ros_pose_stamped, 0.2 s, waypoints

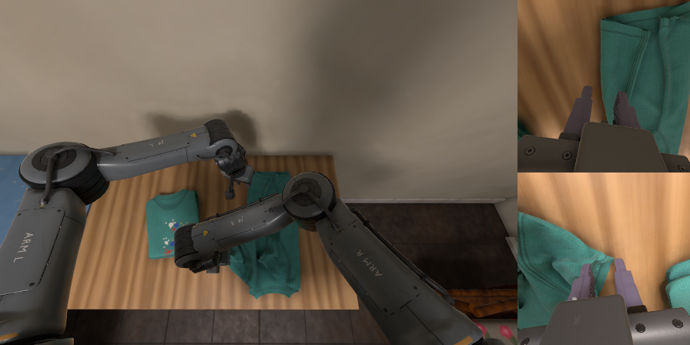R 235 132 48, 0 -5 -100, 0 100 -5, 28. L 492 54 122, 3 -14 -99, -34 -93 12, 30. Base. Head 0 66. Camera 220 0 816, 41 0 -91, 0 -100 0
right_pose: {position: {x: 0.2350, y: 0.1321, z: 0.0477}, orientation: {x: 0.000, y: -1.000, z: 0.026, w: 0.001}}
right_gripper: {position: 0.0283}
left_pose: {position: {x: 0.4917, y: 0.0536, z: 0.1215}, orientation: {x: 0.983, y: -0.170, z: 0.027, w: 0.066}}
left_gripper: {position: 0.0301}
base: {forward: 0.0000, left: 0.0000, turn_left: 0.000}
head: {pan: 0.000, tilt: 1.150}

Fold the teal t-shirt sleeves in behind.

right_pose: {position: {x: 0.2346, y: 0.1334, z: 0.0277}, orientation: {x: 0.000, y: -1.000, z: 0.023, w: 0.001}}
left_pose: {position: {x: 0.4918, y: 0.0540, z: 0.1213}, orientation: {x: 0.983, y: -0.170, z: 0.027, w: 0.065}}
base: {forward: -0.0002, left: -0.0002, turn_left: 0.000}
